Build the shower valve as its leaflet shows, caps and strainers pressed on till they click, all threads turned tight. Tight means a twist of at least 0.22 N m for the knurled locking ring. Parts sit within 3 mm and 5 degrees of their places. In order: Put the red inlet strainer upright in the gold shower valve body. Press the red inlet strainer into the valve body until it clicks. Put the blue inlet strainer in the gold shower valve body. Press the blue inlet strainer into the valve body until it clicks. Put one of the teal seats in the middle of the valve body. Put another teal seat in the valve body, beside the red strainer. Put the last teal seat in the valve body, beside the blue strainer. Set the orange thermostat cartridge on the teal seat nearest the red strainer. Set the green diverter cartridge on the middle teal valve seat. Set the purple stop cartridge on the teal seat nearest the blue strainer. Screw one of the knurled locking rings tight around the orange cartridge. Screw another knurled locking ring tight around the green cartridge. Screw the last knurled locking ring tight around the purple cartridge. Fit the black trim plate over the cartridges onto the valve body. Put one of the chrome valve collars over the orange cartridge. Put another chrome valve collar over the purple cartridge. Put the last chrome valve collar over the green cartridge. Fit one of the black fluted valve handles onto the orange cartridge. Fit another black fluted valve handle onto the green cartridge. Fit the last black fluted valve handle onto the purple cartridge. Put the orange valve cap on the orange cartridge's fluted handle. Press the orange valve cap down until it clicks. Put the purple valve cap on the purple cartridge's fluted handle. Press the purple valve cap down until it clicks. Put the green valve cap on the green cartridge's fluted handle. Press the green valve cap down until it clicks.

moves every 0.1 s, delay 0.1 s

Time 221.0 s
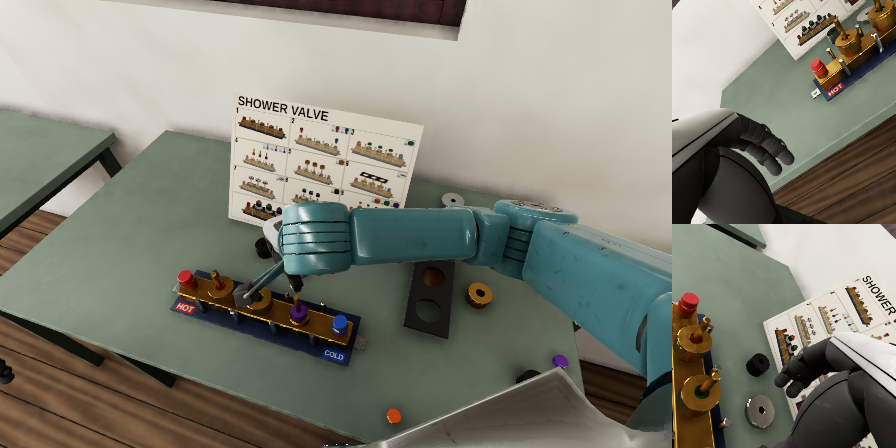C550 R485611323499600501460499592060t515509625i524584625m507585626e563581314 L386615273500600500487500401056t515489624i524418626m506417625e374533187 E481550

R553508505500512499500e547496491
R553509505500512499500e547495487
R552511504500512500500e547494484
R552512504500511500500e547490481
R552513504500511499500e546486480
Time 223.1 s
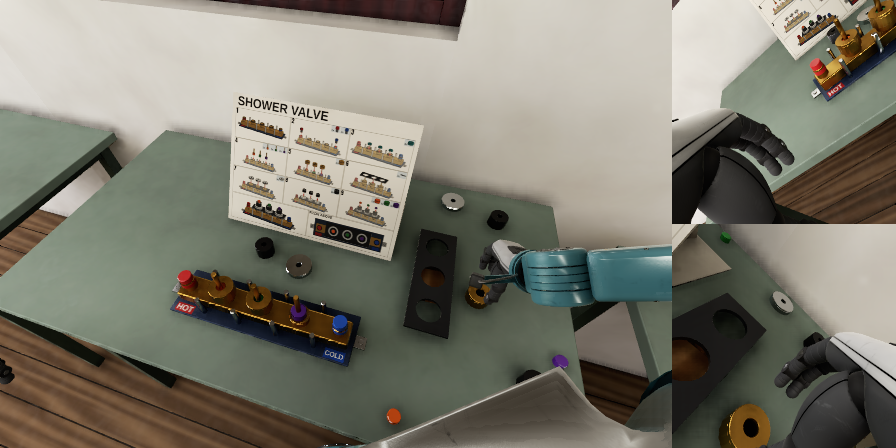C550 R576636330500600500529500596060t515509625i524584625m507585626e627549283 L386615273500600500487500401056t515489624i524418626m506417625e374533187 E481550

R499514500
R500520500
R500521500
R500519499
R500515499
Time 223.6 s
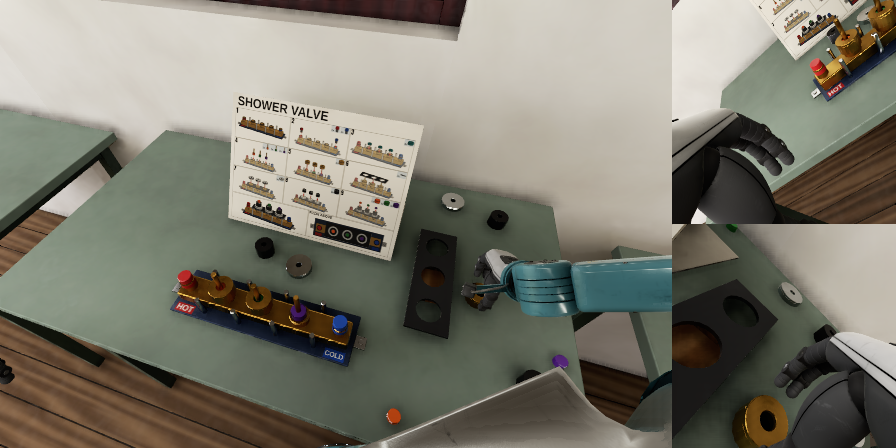C550 R576645330500600500528500596060t515509625i524584625m507585626e625556283 L386615273500600500487500401056t515489624i524418626m506417625e374533187 E481550

R500508500
hold
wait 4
R500499501
hold
hold
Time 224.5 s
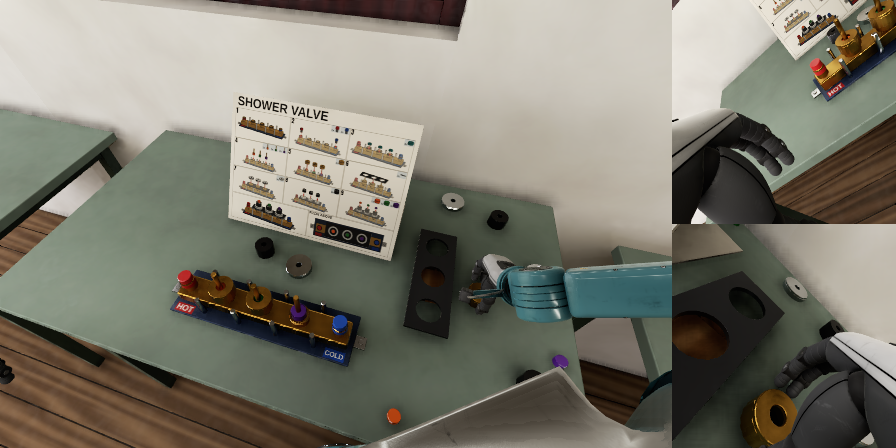C550 R576647330500600500528500596060t515509625i524584625m507585626e625557283 L386615273500600500487500401056t515489624i524418626m506417625e374533187 E481550

hold
Rt500504500i500495500m500495500
hold
Rt500504500i500495500m500495500
Rt500504500i500495500m500494500
Rt500504500i500495500m500494500
Rt500504500i500495500m500494500
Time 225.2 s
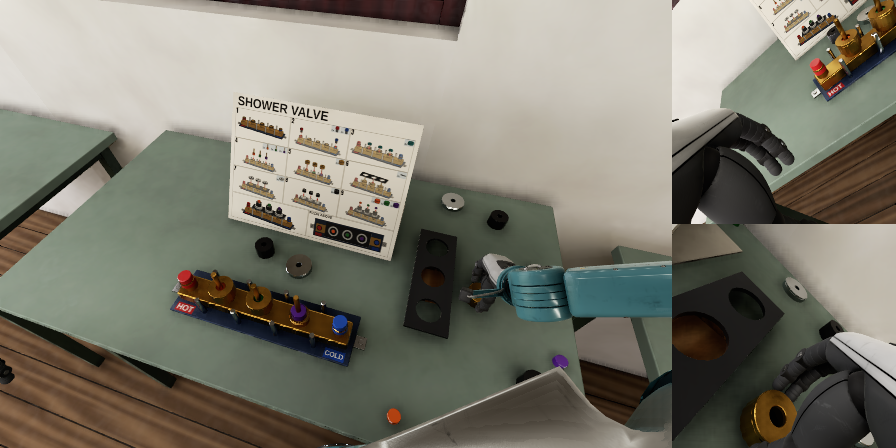C550 R576647330500600500528500596050t515513625i524578625m507578626e625557283 L386615273500600500487500401056t515489624i524418626m506417625e374533187 E481550

Rt500504500i500495500m500494500
Rt500499500i500495500m500499500
Rt500501500i499499500m500498499
Rt501509499i499497499m500496498
Rt501517497i499495498m500492497
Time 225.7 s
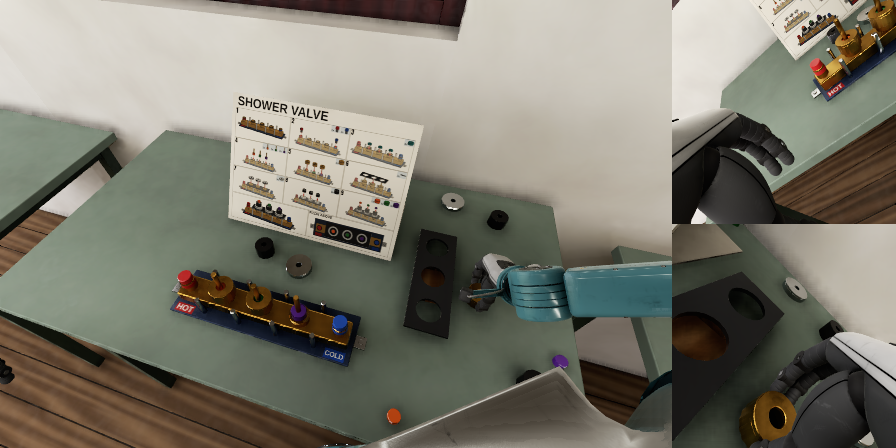C550 R576647330500600500528500596044t515514625i524573626m507573626e625557283 L386615273500600500487500401056t515489624i524418626m506417625e374533187 E481550

Rt501521496i499492498m499491497
R499494500
R497483499500499500500i499491498m500490497
R488474499500496500500
R473470497499491501500i499491499
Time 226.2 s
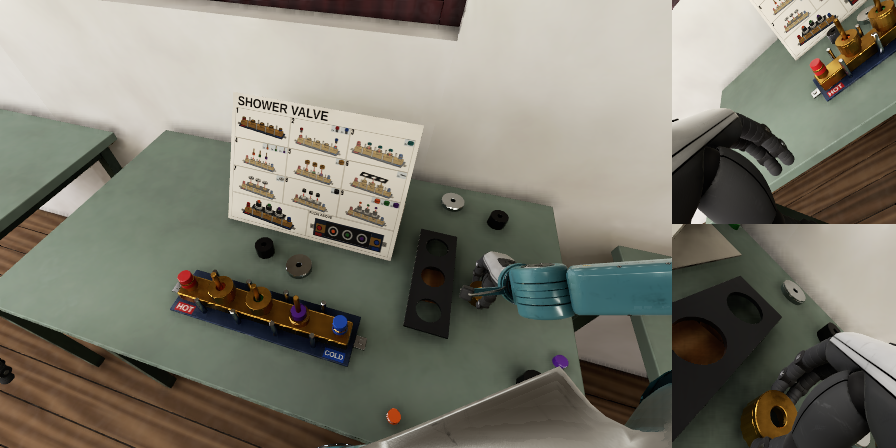C550 R575643330500600500527500596041t515517624i524573625m506573625e625554283 L386615273500600500487500401056t515489624i524418626m506417625e374533187 E481550

R460474497498486503500
R452482496498483503500e492510511
R448489496498481503500
R447494496498481503500
R447497495497482503500
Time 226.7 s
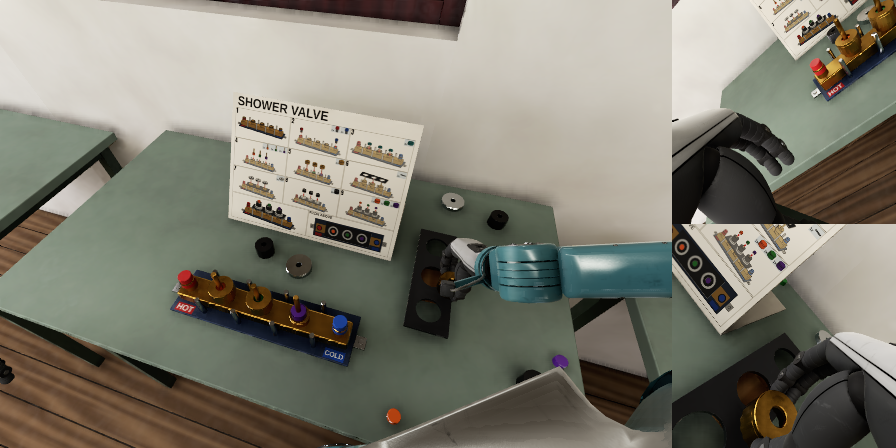C550 R554633328496600497502503600041t515517624i524572625m507573625e622558287 L386615273500600500487500401056t515489624i524418626m506417625e374533187 E481550

R447497495497482503500
R448496496498481503500
R450494495498481502500e473517520
R452491494498481501500
R453487494499481501500
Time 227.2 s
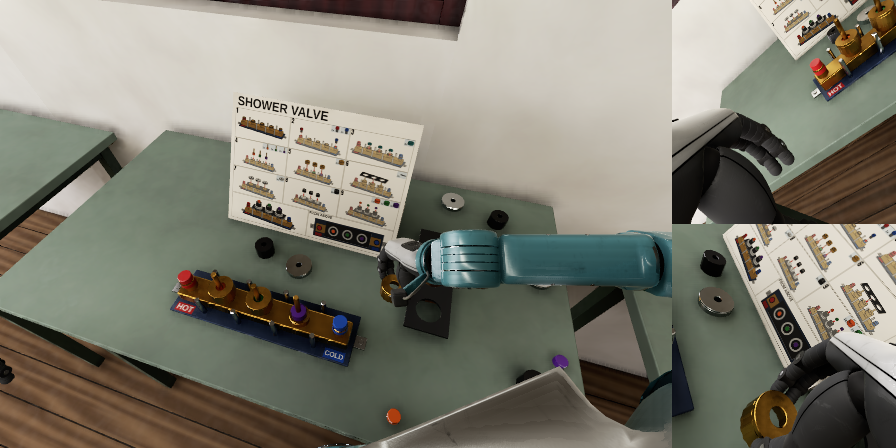C550 R526631326494599490468507594041t515517624i524572625m507573625e609571297 L386615273499600500487500401056t515489624i524418626m506417625e374533187 E481550

R456483494500482501500
R459479493500482500500
R462474492501481500500
R465469491503481500500
R469465491504482500500e474489521
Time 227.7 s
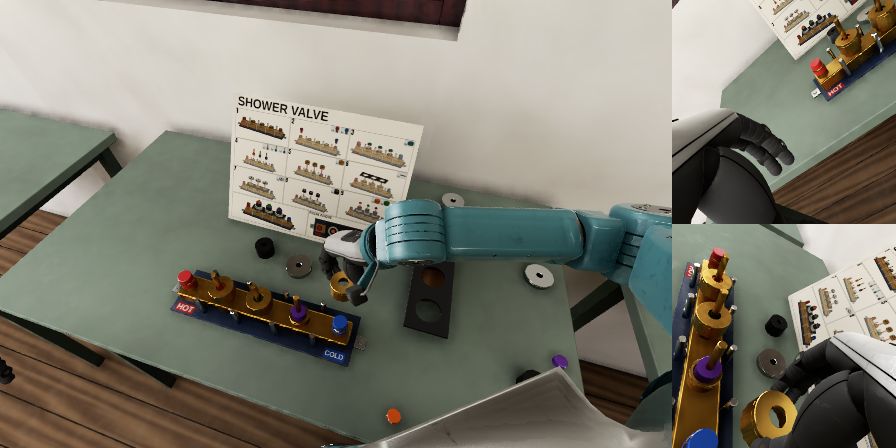C550 R501619322499599489435507575041t515517624i524572625m507573625e590574310 L386616273500600500487500401056t515489624i524418626m506417625e374533187 E481550

R472462490505482500500e475485521
R474464490505482500500
R475472491505483501500
R480487493504486501500
R488505495502491501500
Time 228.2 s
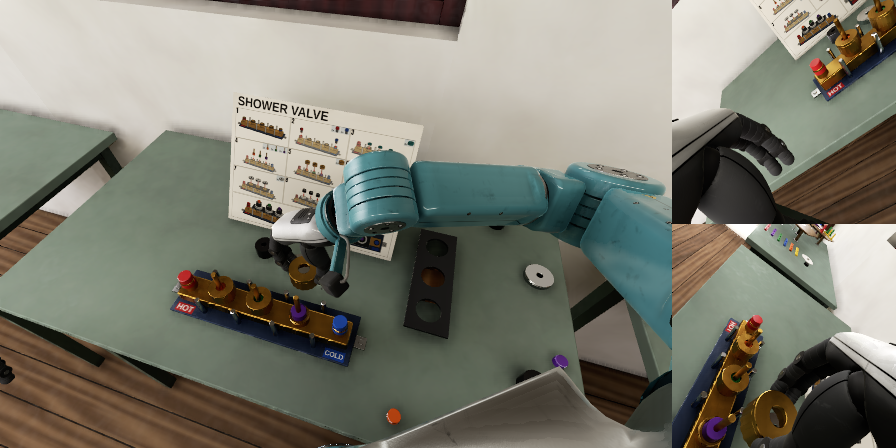C550 R487602317500600499414501551041t515517624i524572625m507573625e578568318 L386615273500600500487500401056t515489624i524418626m506417625e374533187 E481550

R494511497501496500500
R498507499
hold
hold
hold
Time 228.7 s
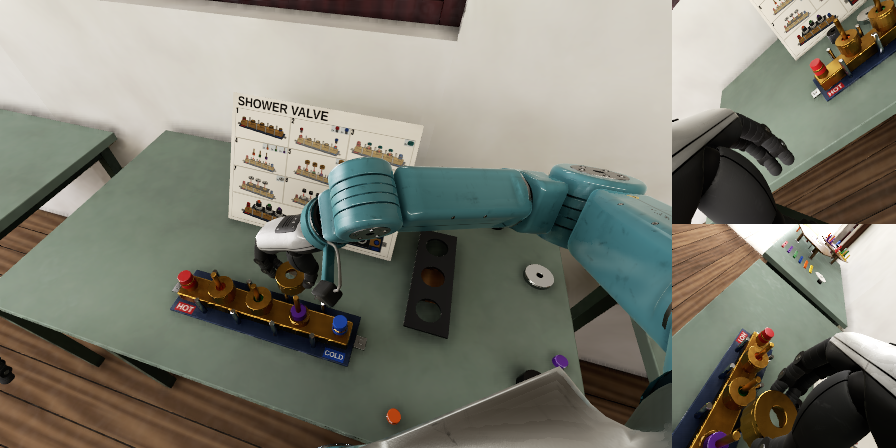C550 R484605316501600500411500546041t515517624i524572625m507573625e577570318 L386615273500600500487500401056t515489624i524418626m506417625e374533187 E481550

B502504501
B509514501
B517526502
B520532503
B518528503
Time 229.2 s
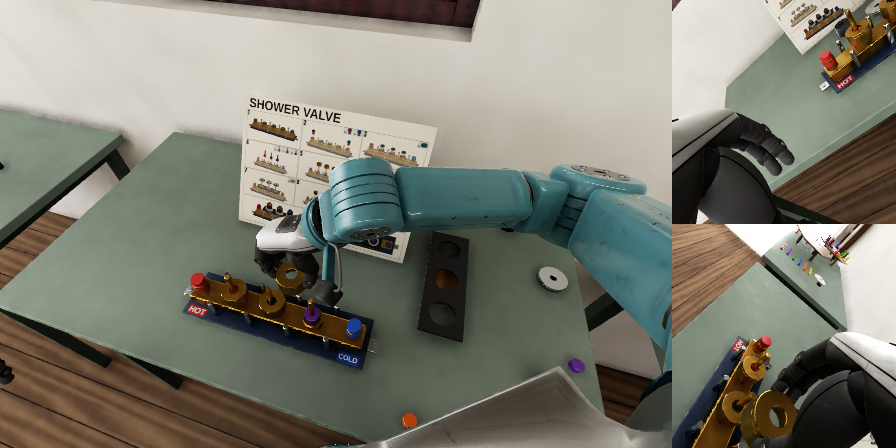C550 R485605316500600500411500546041t515517624i524572625m507573625e578570317 L386616273500600500487500401056t515489624i524418626m506417625e374533187 E481550

B510516501
hold
hold
hold
hold
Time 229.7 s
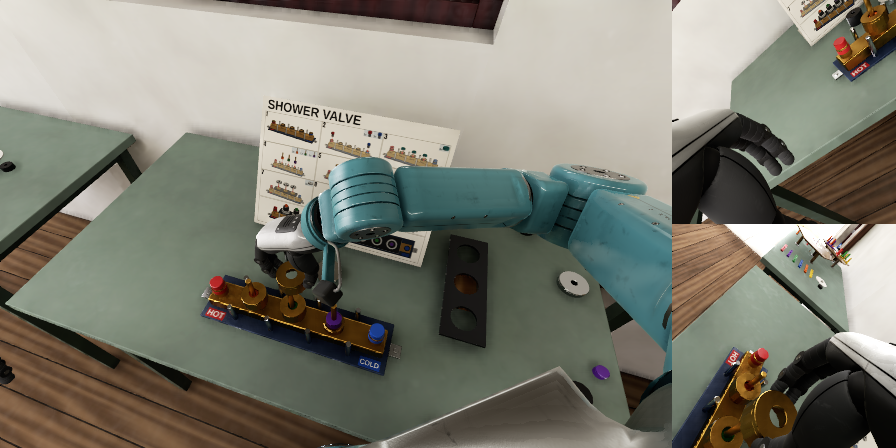C550 R484605316500600500411500546041t515517624i524572625m507573625e577570318 L385615273499600500487500401056t515489624i524418626m506417625e373533187 E481550

hold
hold
R502499499
R509497498500497500500
R519495496500493500500
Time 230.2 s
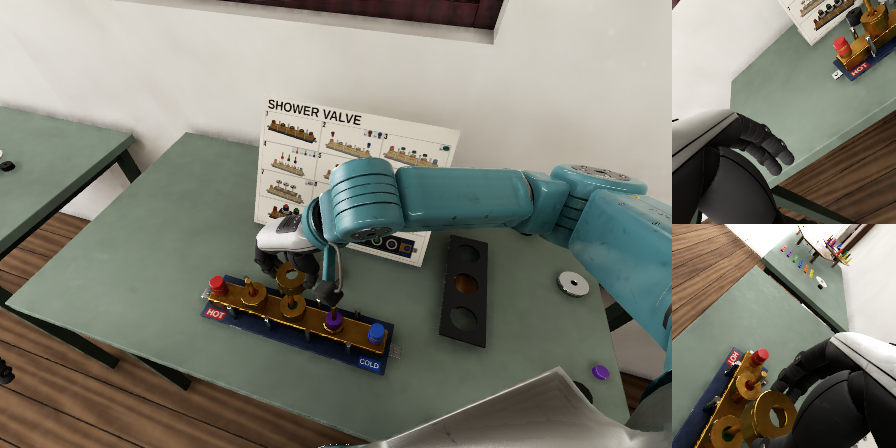C550 R485605316500600500411500545041t515517624i524572625m507573625e577570318 L386615273500600500487500401056t515489624i524418626m506417625e374533187 E481550

R530494493500490500500
R536495492500489501500
R529501493500491501500
R519507495500494500500
R509506498499497499500
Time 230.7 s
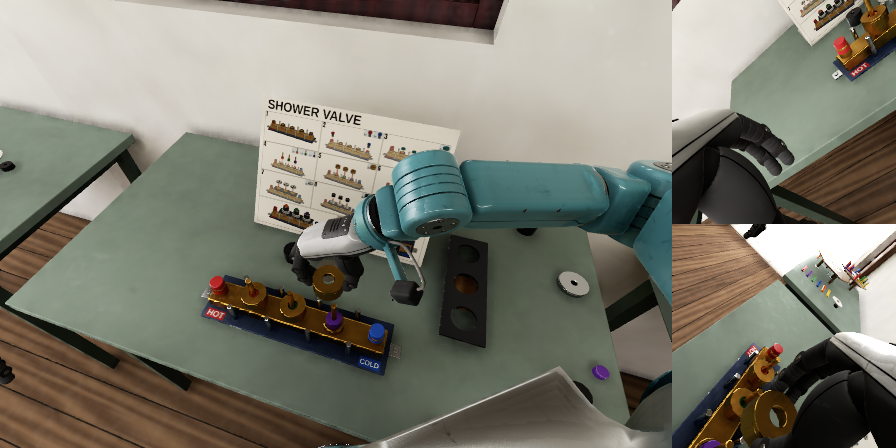C550 R500604312499600501404499529041t515517624i524572625m507573625e596565312 L386615273500600500487500401056t515489624i524418626m506417625e374533187 E481550

hold
hold
hold
R500500500i500491498m499490498
Re499508497
Re498517493
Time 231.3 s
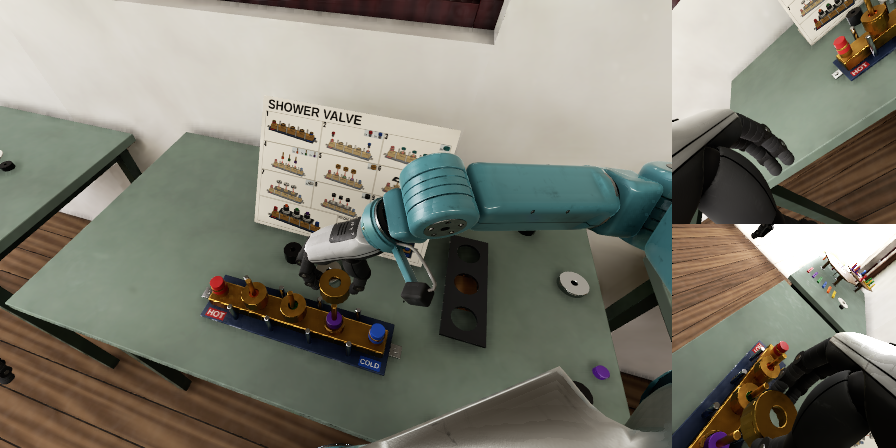C550 R501605312500600500404500528041t515517624i524572625m507573626e597566311 L386615273500600500487500401056t515489624i524418626m506417625e374533187 E481550

Re496522490
Re495523489
Re495522490
hold
hold
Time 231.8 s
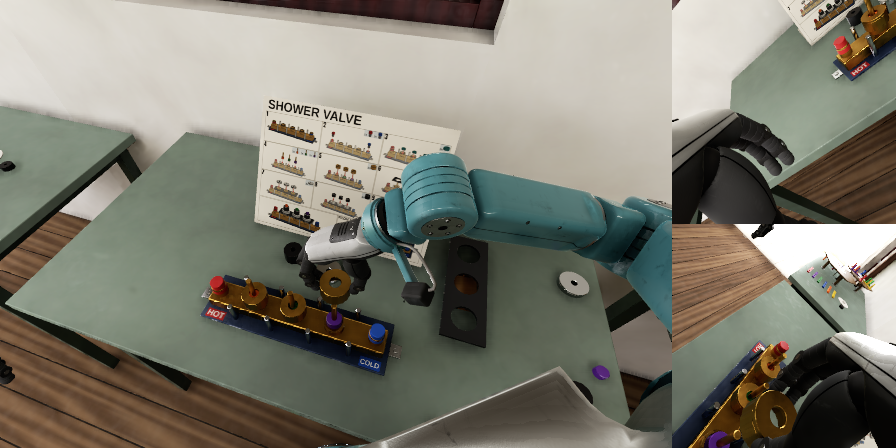C550 R501605312500600500404500528040t515517624i525572625m506573626e595576306 L386615273500600500487500401056t515489624i524418626m506417625e374533187 E481550

hold
hold
R499511500
R498523501
R498533501
